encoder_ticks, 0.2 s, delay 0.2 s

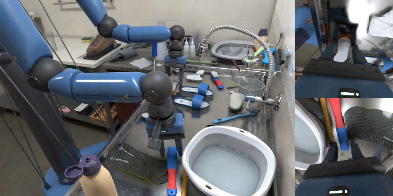R joints 13 11 84 4 -89 -103, 521 -306 38, 12 4 -99, -99 2 -12, 41. L joints -3 19 69 11 -92 -107, 535 152 18, -7 -19 -98, 94 -34 0, 56. Torso joints 751. Base. Camera 534 -688 478, -14 83 -55, 99 10 -10
2200,2173,3009,2091,1034,882,41,2017,2268,2831,2172,1005,831,56,751,0,0,2048

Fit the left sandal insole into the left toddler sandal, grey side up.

2185,2117,3204,2090,896,906,41,2018,2267,2829,2171,1009,830,56,751,0,0,2048
